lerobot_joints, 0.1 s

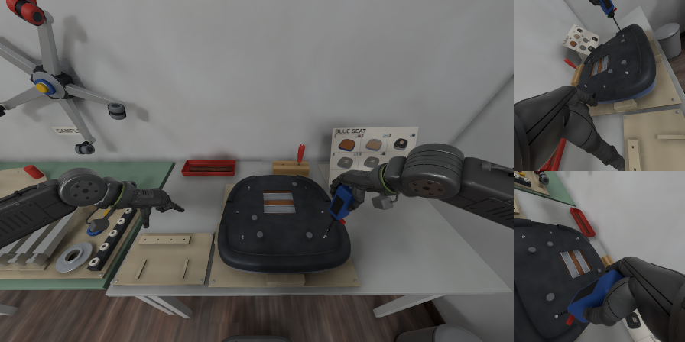R joints 97 80 -91 135 76 -62 33, 423 -227 1081, 0 0 -100, 89 45 0, 37, tips 13 13 104, 18 62 105, 3 62 105, -10 62 102, -23 57 92. L joints 51 83 -56 123 98 -53 -25, 417 267 1010, 0 0 -100, -53 85 0, 60, tips 13 10 103, 13 -88 104, 5 -37 63, -9 -34 56, -18 -33 50. Torso joints 766. Base. Head 0 42. Camera 137 0 1443, 74 0 -67, 0 -100 0
{"right_j1.pos": 97.4, "right_j2.pos": 79.6, "right_j3.pos": -90.7, "right_j4.pos": 135.4, "right_j5.pos": 76.3, "right_j6.pos": -61.8, "right_j7.pos": 33.4, "right_grip.pos": 45, "right_thumb_x.pos": 12.8, "right_thumb_y.pos": 12.5, "right_thumb_z.pos": 104.3, "right_index_x.pos": 17.6, "right_index_y.pos": 61.7, "right_index_z.pos": 105.3, "right_middle_x.pos": 3.2, "right_middle_y.pos": 61.8, "right_middle_z.pos": 105.1, "right_ring_x.pos": -10.3, "right_ring_y.pos": 61.8, "right_ring_z.pos": 102.0, "right_little_x.pos": -23.4, "right_little_y.pos": 57.4, "right_little_z.pos": 91.9, "left_j1.pos": 50.6, "left_j2.pos": 83.3, "left_j3.pos": -56.0, "left_j4.pos": 122.5, "left_j5.pos": 98.3, "left_j6.pos": -53.4, "left_j7.pos": -24.9, "left_grip.pos": 75, "left_thumb_x.pos": 12.9, "left_thumb_y.pos": 10.5, "left_thumb_z.pos": 103.3, "left_index_x.pos": 12.6, "left_index_y.pos": -87.8, "left_index_z.pos": 104.2, "left_middle_x.pos": 5.1, "left_middle_y.pos": -36.6, "left_middle_z.pos": 62.5, "left_ring_x.pos": -8.7, "left_ring_y.pos": -34.1, "left_ring_z.pos": 55.5, "left_little_x.pos": -18.1, "left_little_y.pos": -33.0, "left_little_z.pos": 50.2, "t1.pos": 766.0, "forward.pos": 0.0, "left.pos": 0.0, "turn_left.pos": 0.0, "pan.pos": -0.1, "tilt.pos": 41.9}

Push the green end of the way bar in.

{"right_j1.pos": 96.2, "right_j2.pos": 79.8, "right_j3.pos": -91.4, "right_j4.pos": 135.7, "right_j5.pos": 74.6, "right_j6.pos": -60.7, "right_j7.pos": 33.7, "right_grip.pos": 27, "right_thumb_x.pos": 13.6, "right_thumb_y.pos": 36.7, "right_thumb_z.pos": 98.4, "right_index_x.pos": 17.3, "right_index_y.pos": 48.8, "right_index_z.pos": 102.3, "right_middle_x.pos": 3.5, "right_middle_y.pos": 55.0, "right_middle_z.pos": 103.0, "right_ring_x.pos": -10.2, "right_ring_y.pos": 58.4, "right_ring_z.pos": 101.3, "right_little_x.pos": -23.3, "right_little_y.pos": 57.3, "right_little_z.pos": 91.9, "left_j1.pos": 50.6, "left_j2.pos": 83.3, "left_j3.pos": -56.0, "left_j4.pos": 122.6, "left_j5.pos": 98.3, "left_j6.pos": -53.4, "left_j7.pos": -24.9, "left_grip.pos": 75, "left_thumb_x.pos": 13.3, "left_thumb_y.pos": 10.0, "left_thumb_z.pos": 103.3, "left_index_x.pos": 12.6, "left_index_y.pos": -89.1, "left_index_z.pos": 104.1, "left_middle_x.pos": 5.5, "left_middle_y.pos": -36.6, "left_middle_z.pos": 63.0, "left_ring_x.pos": -8.7, "left_ring_y.pos": -34.1, "left_ring_z.pos": 55.6, "left_little_x.pos": -17.9, "left_little_y.pos": -33.1, "left_little_z.pos": 50.2, "t1.pos": 766.1, "forward.pos": -0.1, "left.pos": -0.1, "turn_left.pos": 0.0, "pan.pos": 0.0, "tilt.pos": 42.0}
